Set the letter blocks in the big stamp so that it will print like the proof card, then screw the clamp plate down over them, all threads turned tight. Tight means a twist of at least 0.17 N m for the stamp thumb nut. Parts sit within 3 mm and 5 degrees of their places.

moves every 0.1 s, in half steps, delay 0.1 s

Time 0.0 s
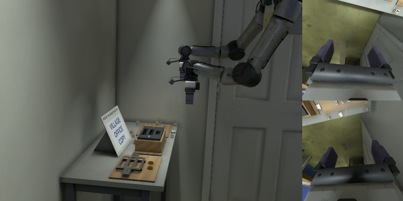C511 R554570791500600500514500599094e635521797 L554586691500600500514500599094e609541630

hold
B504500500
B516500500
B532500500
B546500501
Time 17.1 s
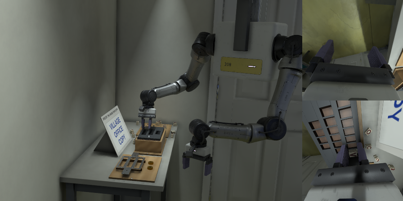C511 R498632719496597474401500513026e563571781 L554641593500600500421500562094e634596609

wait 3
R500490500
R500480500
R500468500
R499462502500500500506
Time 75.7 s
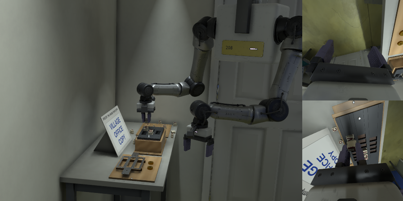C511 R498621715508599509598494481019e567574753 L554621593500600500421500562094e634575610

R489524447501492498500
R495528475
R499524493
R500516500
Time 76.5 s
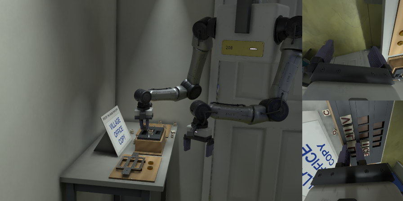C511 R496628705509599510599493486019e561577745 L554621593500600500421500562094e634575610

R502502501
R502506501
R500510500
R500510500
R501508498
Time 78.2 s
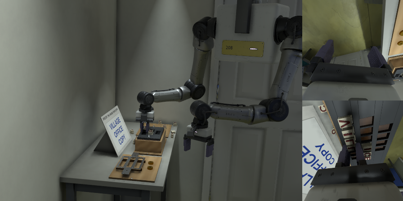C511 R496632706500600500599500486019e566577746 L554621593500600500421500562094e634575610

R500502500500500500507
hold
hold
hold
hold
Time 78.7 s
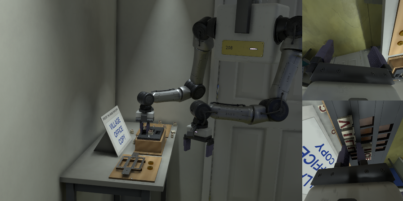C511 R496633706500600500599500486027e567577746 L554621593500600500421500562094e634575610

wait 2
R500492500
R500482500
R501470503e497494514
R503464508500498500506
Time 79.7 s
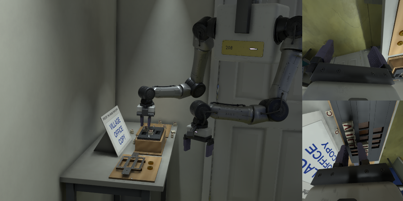C511 R497625711500600499599500487032e569575751 L554621593500600500421500562094e634575610

R537500611e551456567
R537502616501496498500
R535504608
R529512593500496500500
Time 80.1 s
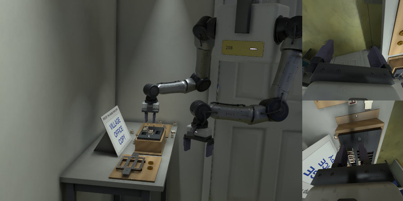C511 R504625732500600500599500490032e578566764 L554621593500600500421500562094e634575610

R523528566
R514542543
R506554519
R502556505
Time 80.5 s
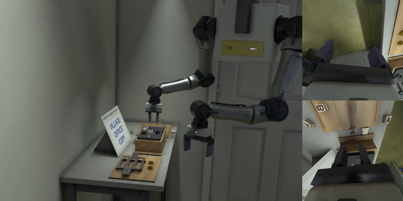C511 R509630748500600499600500491032e584562769 L554621593500600500421500562094e634575610

R500546500
R500528500
R500512500
R500504500
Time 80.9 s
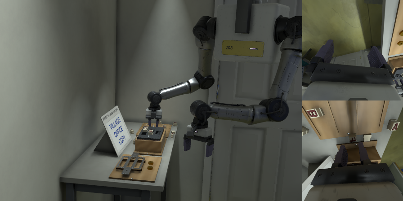C511 R509639748500600499600500491032e583564766 L554621593500600500421500562094e634575610

hold
hold
R503508499500502500500e499500502
R504518500500504500500
R504526500500504500500
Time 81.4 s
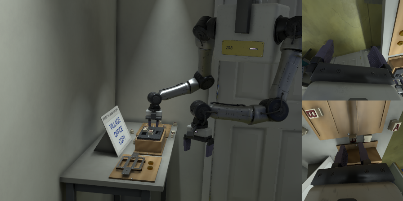C511 R509641748500600500600500491032e583564766 L554621593500600500421500562094e634575610

R502528501
R500528500
R500524500
R500516500
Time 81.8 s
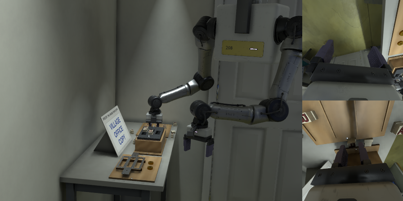C511 R509646748500600500599500489032e582566764 L554621593500600500421500562094e634576610

R500510500
hold
hold
R500500500500500500468
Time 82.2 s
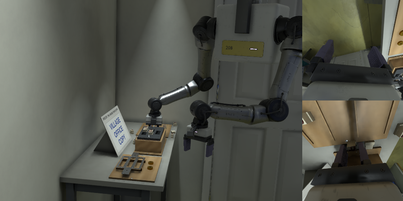C511 R509649748500600500599500489032e582567763 L554621593500600500421500562094e634576610

hold
hold
hold
hold
hold
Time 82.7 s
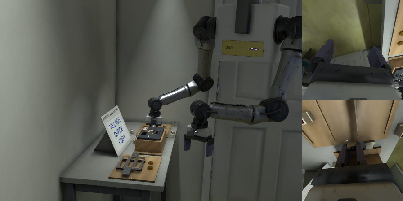C511 R509649748500600500599500489020e582567763 L554621593500600500421500562094e634576610

hold
hold
R500492500
R500480500
R501458498500496500500
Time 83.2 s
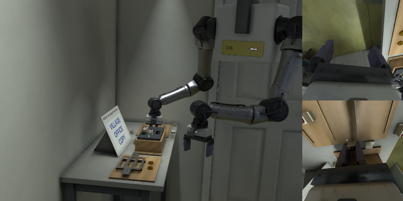C511 R509648748500600500599500489019e582567763 L554621593500600500421500562094e634576610

R500440496502488501500
R498424490502474501500
R497416485502458501500e493456553
R496420478502440501500e478448561
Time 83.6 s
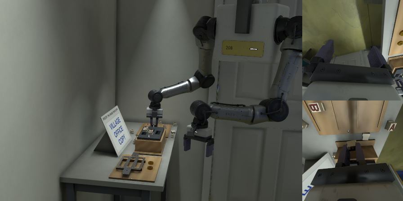C511 R509635747499600500600501502019e584563768 L554621593500600500421500562094e634576610

R496432473502428501500
R496454469502422501500
R496474469502422501500
R494488468501420503500
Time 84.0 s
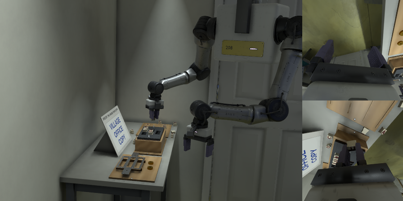C511 R509622741497600501586502551019e578553779 L554621593500600500421500562094e634575610

R494496468501420503500
R496500469501422503500e442462529
R496500469498422504500
R496498469498420504500
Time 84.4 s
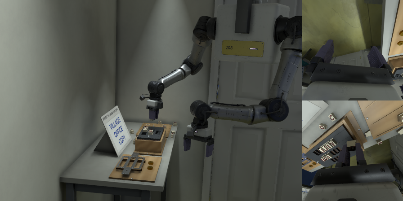C511 R508621734495600500544502590019e567545785 L554621593500600500421500562094e634575610

R497500467498422504500
R495500466498420504500
R497500467497420501500
R496498469497420501500
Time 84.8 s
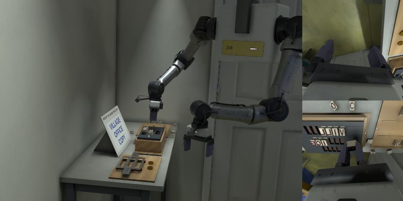C511 R507621727493600495488504599019e554538788 L554621593500600500421500562094e634575610

R497500467497422501500
R497500467496422503500e417460491
R497500467496422503500
R498498470497422501500
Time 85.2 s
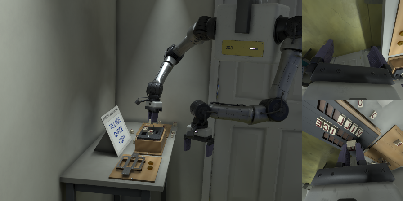C511 R507621721496599490437505577019e538530787 L554621593500600500421500562094e634575610

R499498468496422498500
R498500470496426498500
R498502474496436500500
R500512482498452499500
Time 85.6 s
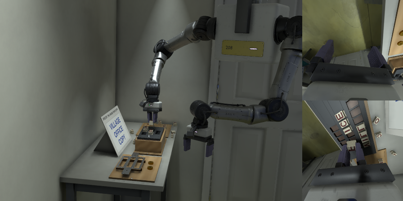C511 R506621714502599488406506533019e521523782 L554621593500600500421500562094e634575610

R501524489498468499500
R499528493500482500500
R500524496
R501516498
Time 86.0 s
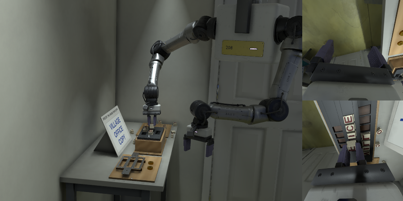C511 R506626712505599488401507512019e516525777 L554621593500600500421500562094e634575610

R500510500
hold
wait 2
R502502501
R499506502
